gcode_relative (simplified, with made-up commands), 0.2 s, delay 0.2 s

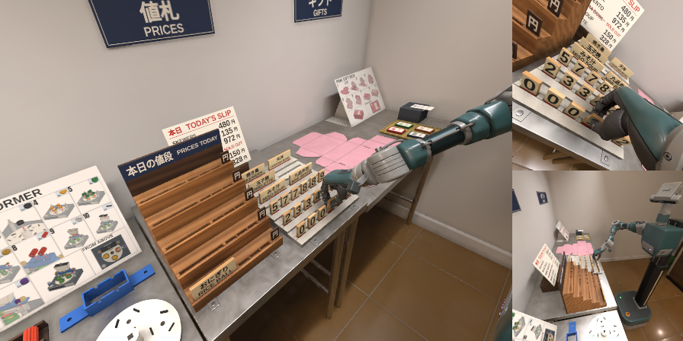R 470 -211 22, 13 0 -99, 99 1 13, 3, tips 15 38 124, 24 55 125, 7 56 125, -10 40 63, -21 40 56. Base. Camera 152 292 519, 68 -49 -54, -63 -77 -9

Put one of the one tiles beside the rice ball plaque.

G91 G1 X-0.2 Y5.2 Z25.0 A0.0 B0.0 C0.0 S0.0
M100 (ring) 0.0 0.0 -1.4
M100 (little) -0.2 0.7 -1.0
